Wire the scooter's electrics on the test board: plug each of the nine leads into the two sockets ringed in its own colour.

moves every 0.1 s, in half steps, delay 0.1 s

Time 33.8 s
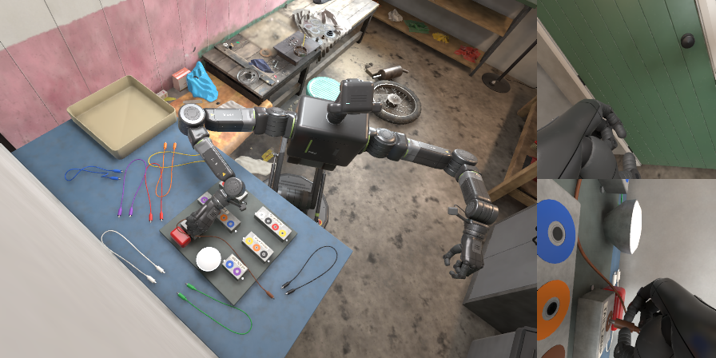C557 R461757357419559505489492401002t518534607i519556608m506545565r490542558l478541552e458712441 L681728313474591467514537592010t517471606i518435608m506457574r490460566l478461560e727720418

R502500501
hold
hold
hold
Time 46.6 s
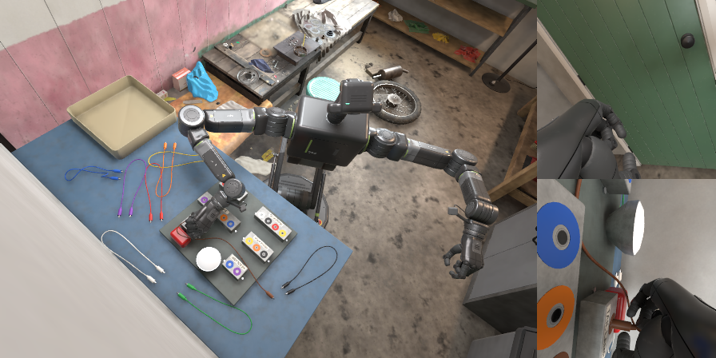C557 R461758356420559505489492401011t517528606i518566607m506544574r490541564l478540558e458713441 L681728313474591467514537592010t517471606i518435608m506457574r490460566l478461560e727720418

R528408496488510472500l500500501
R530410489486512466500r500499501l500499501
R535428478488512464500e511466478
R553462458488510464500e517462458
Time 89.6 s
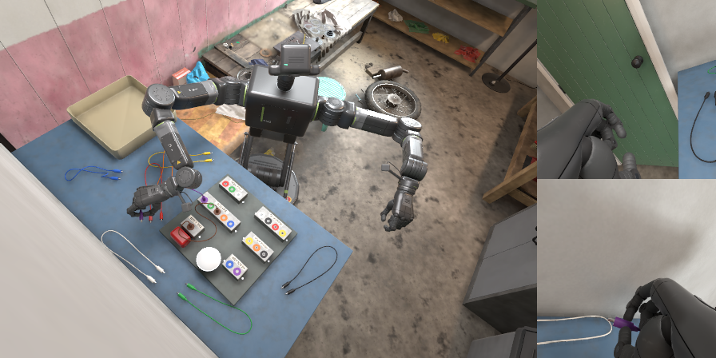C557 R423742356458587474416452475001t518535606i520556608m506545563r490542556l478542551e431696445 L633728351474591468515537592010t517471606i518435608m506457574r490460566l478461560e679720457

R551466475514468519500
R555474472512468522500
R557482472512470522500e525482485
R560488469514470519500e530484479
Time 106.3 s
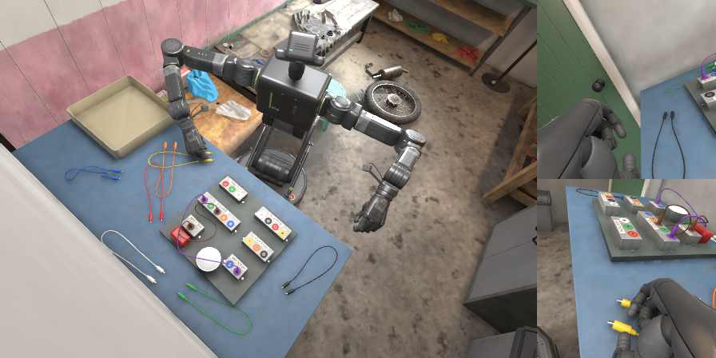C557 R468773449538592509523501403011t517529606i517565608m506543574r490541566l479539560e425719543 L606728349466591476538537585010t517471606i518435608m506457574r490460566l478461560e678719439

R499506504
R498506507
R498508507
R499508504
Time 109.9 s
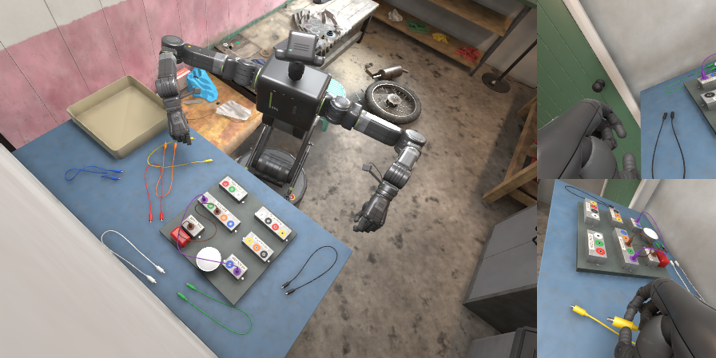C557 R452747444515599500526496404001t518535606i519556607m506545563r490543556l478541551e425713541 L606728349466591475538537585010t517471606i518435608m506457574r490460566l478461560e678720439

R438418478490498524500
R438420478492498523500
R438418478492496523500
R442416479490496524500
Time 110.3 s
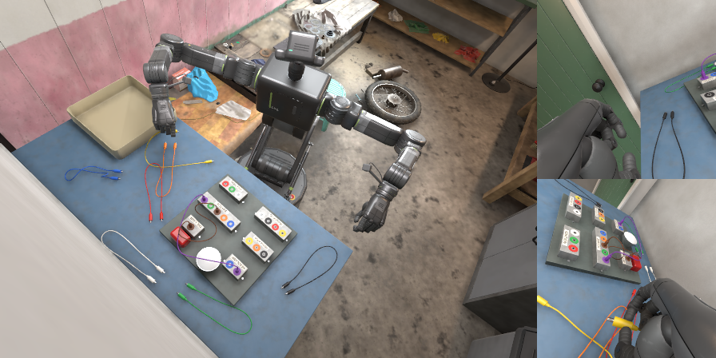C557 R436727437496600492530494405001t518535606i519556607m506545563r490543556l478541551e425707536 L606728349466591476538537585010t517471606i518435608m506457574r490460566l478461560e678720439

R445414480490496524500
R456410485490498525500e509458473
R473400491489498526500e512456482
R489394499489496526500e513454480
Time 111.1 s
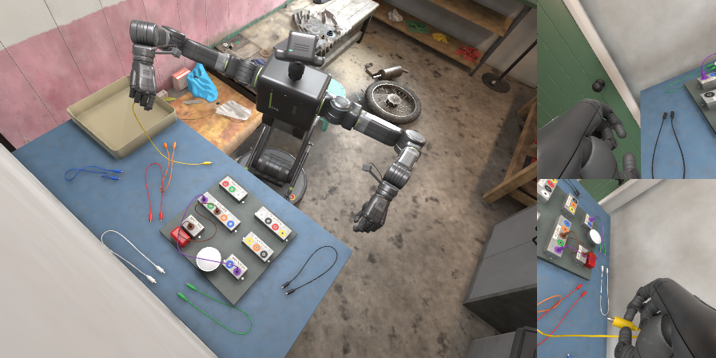C557 R422687432464590477538491408001t518535606i519556607m506545563r490543556l478541551e430691525 L606728349466591476538537585010t517471606i518435608m506457574r490460566l478461560e678720439

R504392505490498524500e528446480
R504392505490496524500e530446481
R504392505490496524500e533446478
R503394503490498524500e537448477
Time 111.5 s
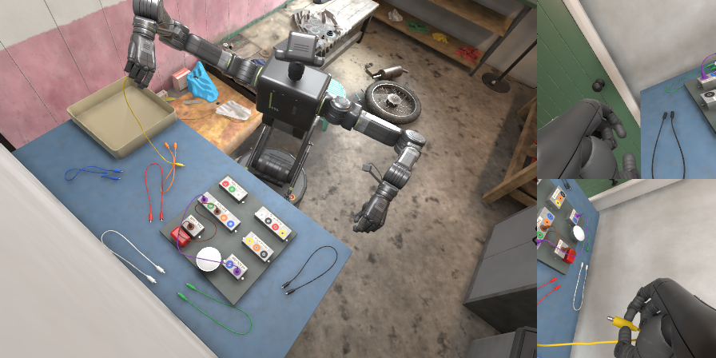C557 R422664432450581469542491410000t518535606i519556608m506545563r490543556l478541551e435680521 L606728349466591476538537585010t517471606i518435608m506457574r490460566l478461560e678720439

R503394503490498524500e543446476
R503396503490496524500
R501402504492496523500
R501414504493498519500
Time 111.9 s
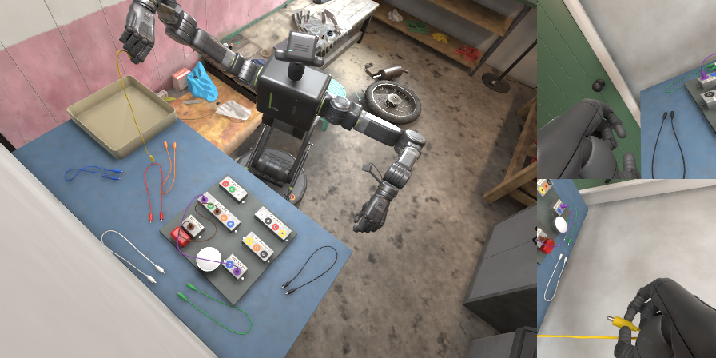C557 R422641432439569462545492411000t518535606i519556608m506545563r490543556l478541551e444669515 L606728349466591476538537585010t517471606i518435608m506457574r490460566l478461560e678720439

R501430504492498515500
R501448504495500512500
R499464504496500507500
R499480504
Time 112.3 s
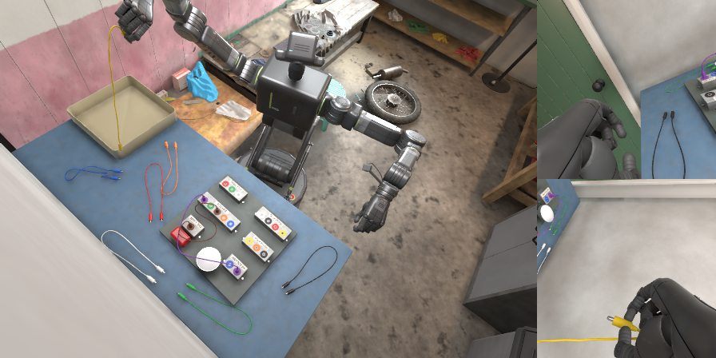C557 R422626432432560458547493412000t518535606i519556608m506545563r490543556l478541551e454661510 L606728349466591476538537585010t517471606i518435608m506457574r490460566l478461560e678720439

R497492503499500502500
hold
hold
hold
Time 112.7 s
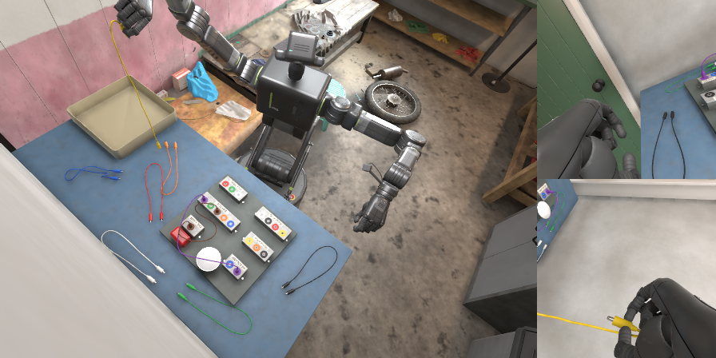C557 R422623432431559458548493412000t518535606i519556608m506545563r490543556l478541551e456659509 L606728349466591476538537585010t517471606i518435608m506457574r490460566l478461560e678720439

hold
hold
R497498505
hold
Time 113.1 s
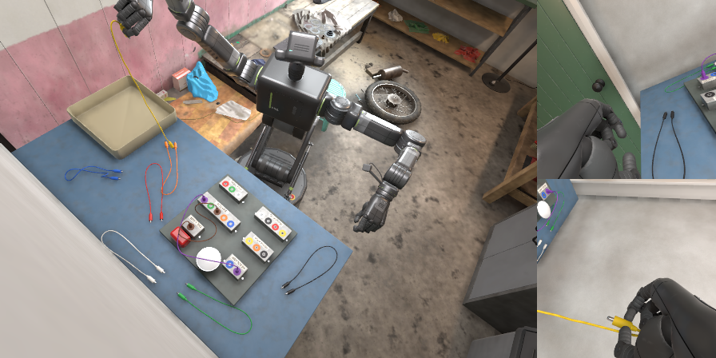C557 R422623432431558458548493412000t518535606i519556608m506545563r490543556l478541551e456659509 L606728349466591476538537585010t517471606i518435608m506457574r490460566l478461560e678720439

hold
hold
hold
hold
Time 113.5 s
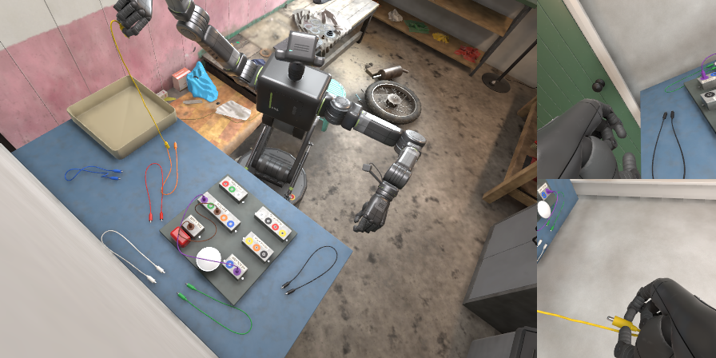C557 R422623432431559458548493412000t518535606i519556608m506545563r490543556l478541551e456659509 L606728349466591476538537585010t517471606i518435608m506457574r490460566l478461560e678720439

hold
hold
hold
hold
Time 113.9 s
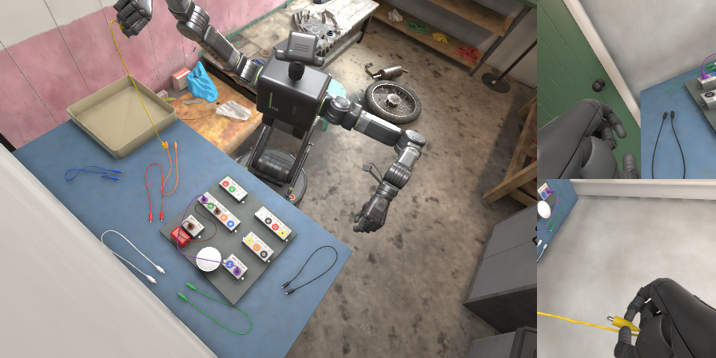C557 R422623432431559458548493412000t518535606i519556608m506545563r490543556l478541551e456659509 L606728349466591476538537585010t517471606i518435608m506457574r490460566l478461560e678720439

hold
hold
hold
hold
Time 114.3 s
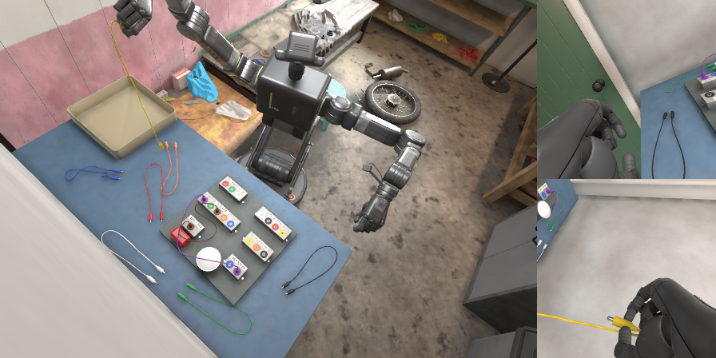C557 R422623432431559458548493412000t518535606i519556608m506545563r490543556l478541551e456659509 L606728349466591476538537585010t517471606i518435608m506457574r490460566l478461560e678720439

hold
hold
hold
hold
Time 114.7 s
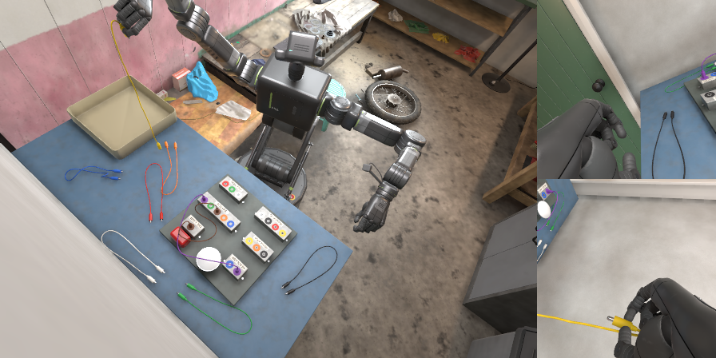C557 R422623432431559458548493412000t518535606i519556608m506545563r490543556l478541551e456659509 L606728349466591476538537585010t517471606i518435608m506457574r490460566l478461560e678720439

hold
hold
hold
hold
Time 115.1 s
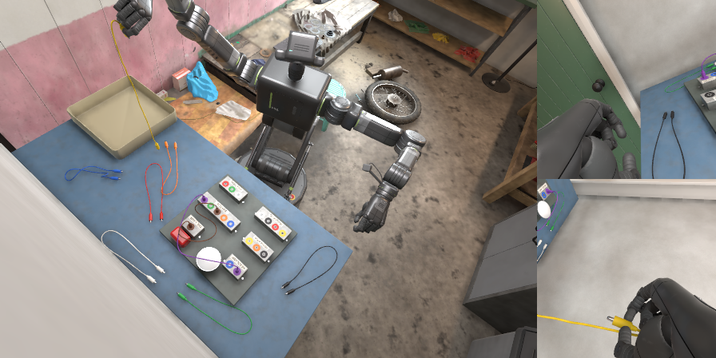C557 R422623432431559458548493412000t518535606i519556608m506545563r490543556l478541551e456659509 L606728349466591476538537585010t517471606i518435608m506457574r490460566l478461560e678720439

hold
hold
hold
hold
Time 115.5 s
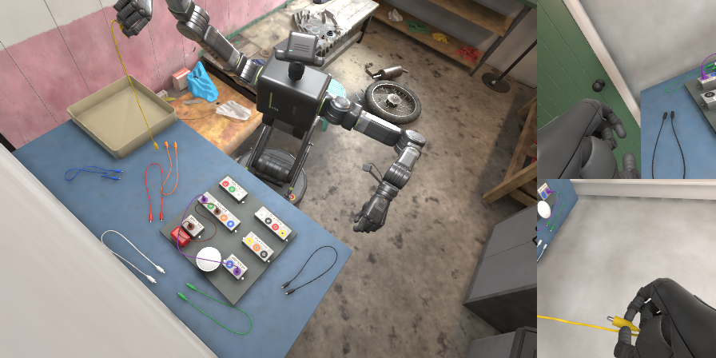C557 R422623432431559458548493412000t518535606i519556608m506545563r490543556l478541551e456659509 L606728349466591476538537585010t517471606i518435608m506457574r490460566l478461560e678720439

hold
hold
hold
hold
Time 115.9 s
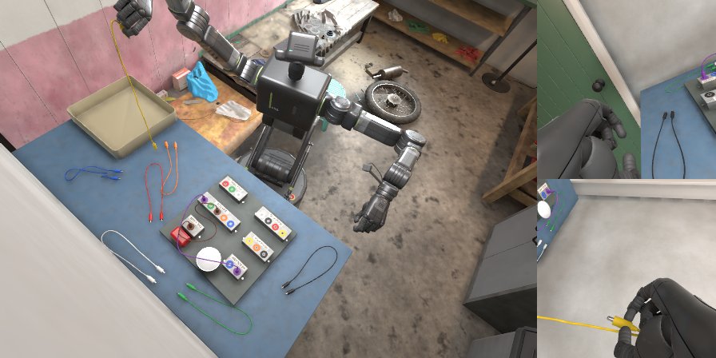C557 R422623432431559458548493412000t518535606i519556608m506545563r490543556l478541551e456659509 L606728349466591476538537585010t517471606i518435608m506457574r490460566l478461560e678720439

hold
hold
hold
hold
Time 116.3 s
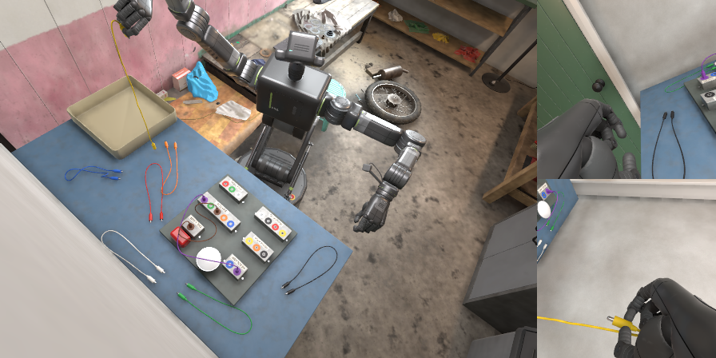C557 R422623432431559458548493412000t518535606i519556608m506545563r490543556l478541551e456659509 L606728349466591476538537585010t517471606i518435608m506457574r490460566l478461560e678720439

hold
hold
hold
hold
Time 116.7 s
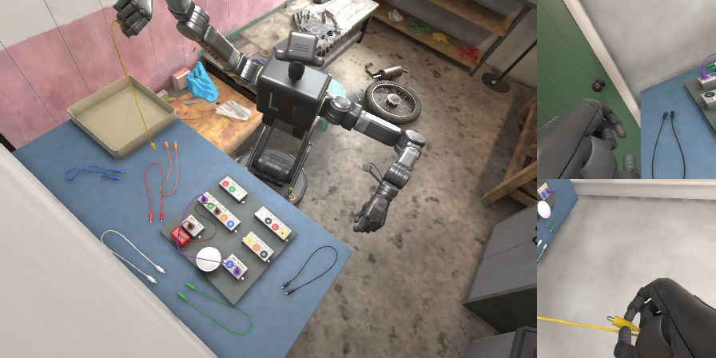C557 R422623432431559458548493412000t518535606i519556608m506545563r490543556l478541551e456659509 L606728349466591476538537585010t517471606i518435608m506457574r490460566l478461560e678720439

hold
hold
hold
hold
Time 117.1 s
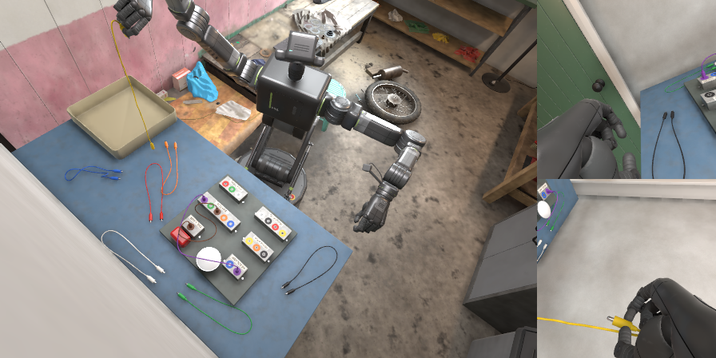C557 R422623432431559458548493412000t518535606i519556608m506545563r490543556l478541551e456659509 L606728349466591476538537585010t517471606i518435608m506457574r490460566l478461560e678720439

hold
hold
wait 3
R511506503
R527512499t501508496
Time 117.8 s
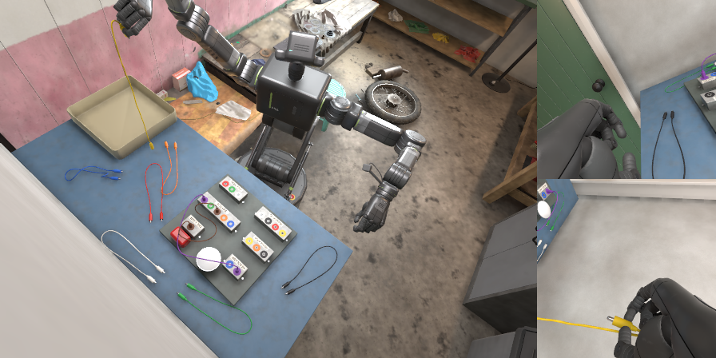C557 R422623432431559458548493412000t518535606i519556608m506545563r490543556l478541551e456659509 L606728349466591476538537585010t517471606i518435608m506457574r490460566l478461560e678720439

R546522493500498500500t501507496i501492495
R564530491500494500500
R582538488499492498500e469528507
R589542485499494498500e474528495
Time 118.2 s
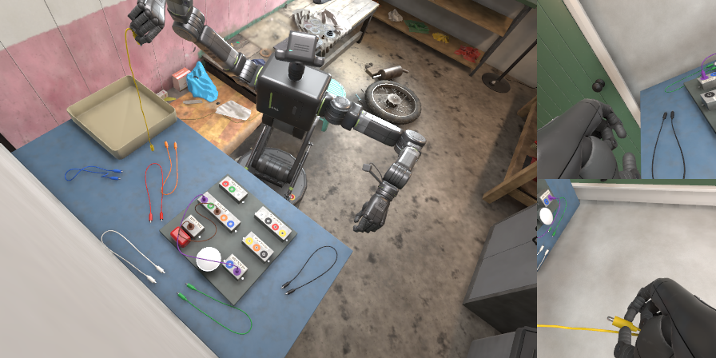C557 R432628430431558457549493413000t518535606i519556608m506545563r490543556l478541551e450663512 L606728349466591476538537585010t517471606i518435608m506457574r490460566l478461560e678720439

R591548485500494500500e478522496
R589554485500492500500t501507497e482518501
R570570491499492498500i501493496e475526507
R547588491501492498500e466540512
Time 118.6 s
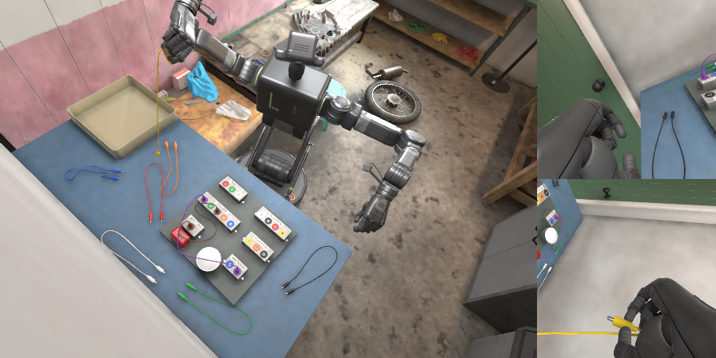C557 R449637427433558454553493415001t518535606i519556608m506545563r490543556l478541551e445668512 L606728349466591476538537585010t517471606i518435608m506457574r490460566l478461560e678720439

R529596484501492498500e465544510
R523596471500490500500e469542502
R533584454500492500500
R543570438500492500500
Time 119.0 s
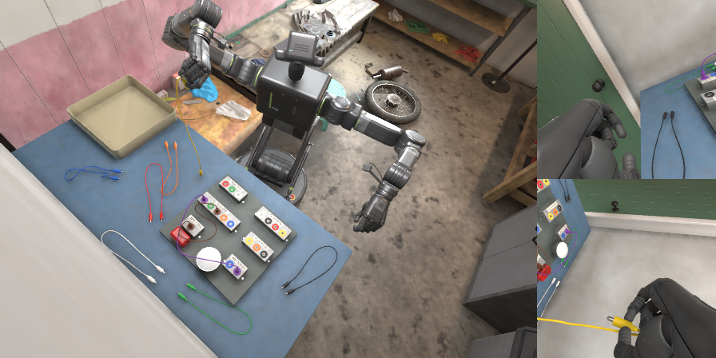C557 R459658422436558450558493419001t518535606i519556608m506545563r490543556l478541551e439677514 L606728349466591476538537585010t517471606i518435608m506457574r490460566l478461560e678720439

R549562428500492500500
R548560426499492498500
R550560426499492498500e514504446
R549558428500492500500
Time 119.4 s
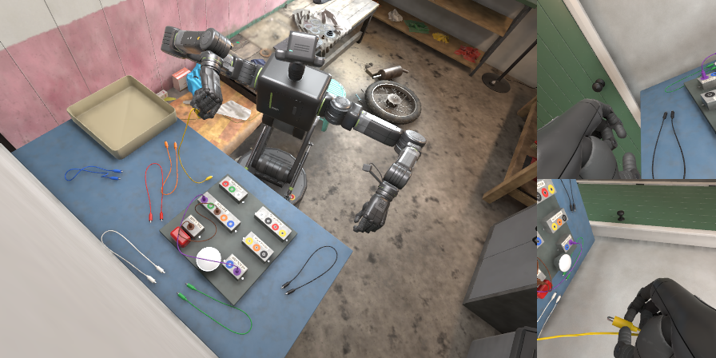C557 R470672407439559446562493422001t518535606i519556608m506545563r490543556l478541551e439680504 L606728349466591476538537585010t517471606i518435608m506457574r490460566l478461560e678720439

R549556430500492500500
R547560429500492500500
R547560429498494501500
R549560428498494501500e528516438
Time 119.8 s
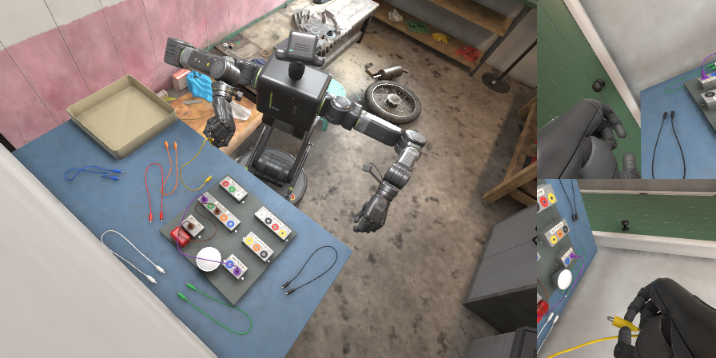C557 R481685391443559443566493426001t518535606i519556608m506545563r490543556l478541551e443681492 L606728349466591476538537585010t517471606i518435608m506457574r490460566l478461560e678720439

R549558430498492501500e532518437
R549556428500492500500e535520438
R549556428499492498500e537526438
R549558428498492499500e544528434
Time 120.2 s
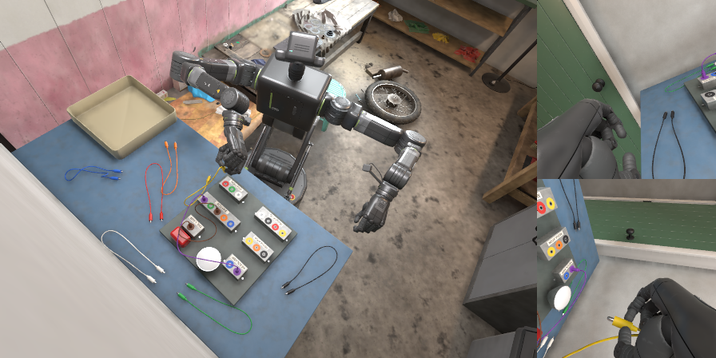C557 R491698375445559441570494429001t518535606i519556608m506545563r490543556l478541551e450685478 L606728349466591476538537585010t517471606i518435608m506457574r490460566l478461560e678720439

R549562428498492501500e544532440
R549558428498492501500e548534441
R549558428500494500500e556536441
R549558428498494501500e561538444
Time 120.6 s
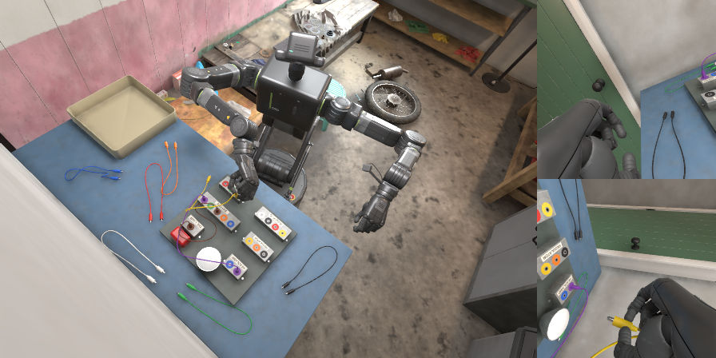C557 R501710361448559438573493432001t518535606i519556608m506545563r490543556l478541551e460692465 L606728349466591476538537585010t517471606i518435608m506457574r490460566l478461560e678720439

R546564433498492501500
R541566439498492501500
R527584457499492498500
R514594477499492498500
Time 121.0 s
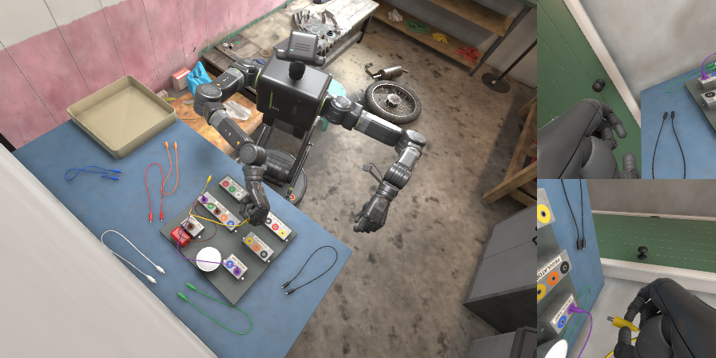C557 R513726344452559435577493436001t518535606i519556608m506545563r490543556l478541551e473701454 L606728349466591476538537585010t517471606i518435608m506457574r490460566l478461560e678719439

R502590493498494501500e499550490
R501572502498494501500e495540495
R499552504e497530497
R499532504
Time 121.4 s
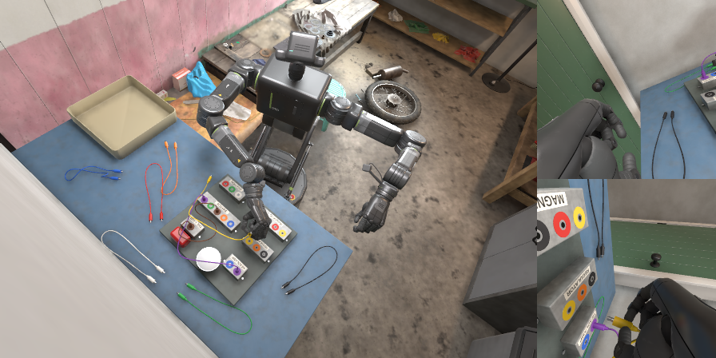C557 R515744341455559433580493440001t518535606i519556608m506545563r490543556l478541551e473711452 L606728349466591476538537585010t517471606i518435608m506457574r490460566l478461560e678720439

R499514504
hold
hold
hold
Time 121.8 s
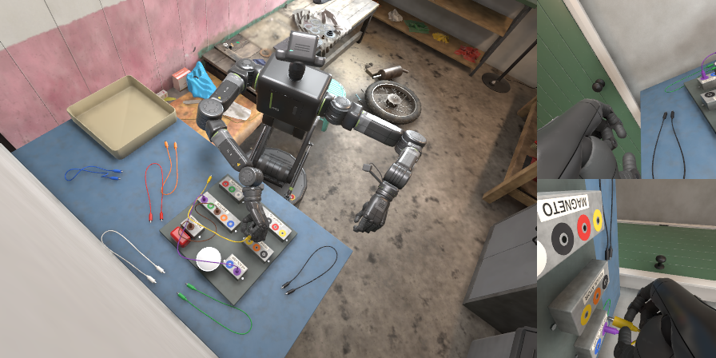C557 R515749341455559433580493441001t518535606i519556608m506545563r490543556l478541551e473714452 L606728349466591476538537585010t517471606i518435608m506457574r490460566l478461560e678720439

hold
R499496502
R499494502
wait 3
R497512503
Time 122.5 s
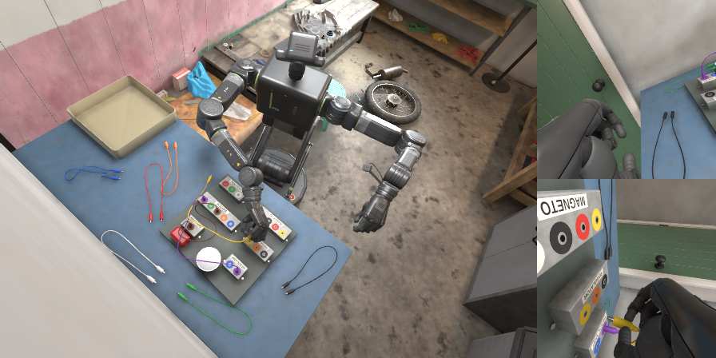C557 R515749341455559433580493441001t518535606i519556608m506545563r490543556l478541551e473714452 L606728349466591476538537585010t517471606i518435608m506457574r490460566l478461560e678720439

R494526502
R494530502
R497522503
R499514504
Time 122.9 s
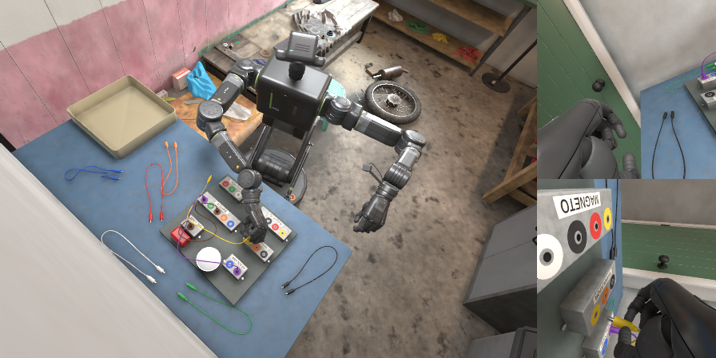C557 R515753341455559433580493441001t518535606i519556608m506545563r490543556l478541551e473717452 L606728349466591476538537585010t517471606i518435608m506457574r490460566l478461560e678720439

R501508504
R501504504
R501504504
R502502508
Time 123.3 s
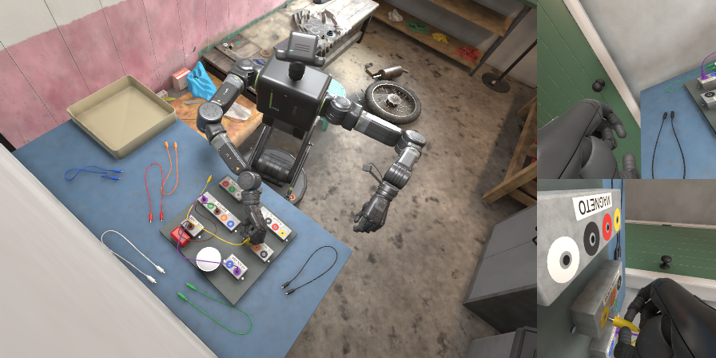C557 R515756341455559433580493441001t518535606i519556608m506545563r490543556l478541551e473719452 L606728349466591476538537585010t517471606i518435608m506457574r490460566l478461560e678720439

R503500512
R506500513
R506500513
hold
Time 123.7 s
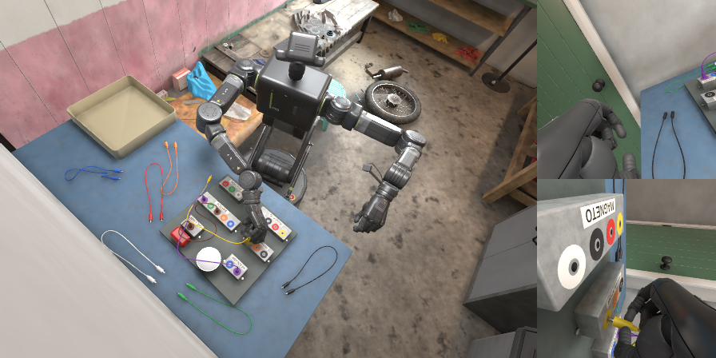C557 R516757342455559433580493441001t518535606i519556608m506545563r490543556l478541551e472719452 L606728349466591476538537585010t517471606i518435608m506457574r490460566l478461560e678720439

R501500504
hold
R499500502
hold
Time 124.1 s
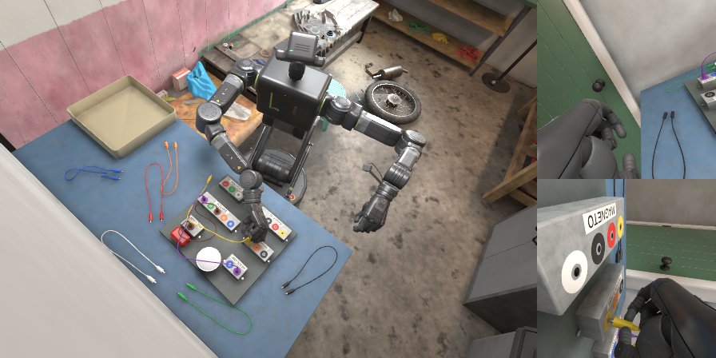C557 R516757343455559433580493441001t518535606i519556608m506545563r490543556l478541551e472719452 L606728349466591476538537585010t517471606i518435608m506457574r490460566l478461560e678720439

hold
R499500502t502514493i503487492m500500501r500500501l500500501
R498502501t503522485i505479484m500500502
R499506502t504526481i506476480m500500501
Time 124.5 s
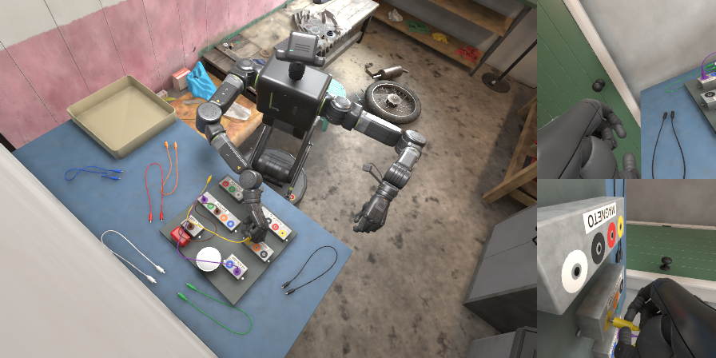C557 R516757343455559433580493441001t518535606i519556608m506545563r490543556l478541551e472719452 L606728349466591476538537585010t517471606i518435608m506457574r490460566l478461560e678720439

R501510504t504527481i506475480r500500499
R502514506m500500499l500500499
R502520506t504526482i506474479
R501524504
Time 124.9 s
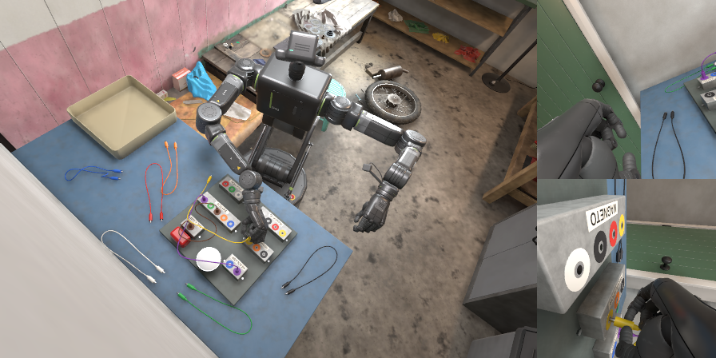C557 R516757343455559432580493441000t517536606i518557608m506545564r490542556l478541552e472720452 L606728349466591476538537585010t517471606i518435608m506457574r490460566l478461560e678720439

R501528504
R501524504
R501524504
hold
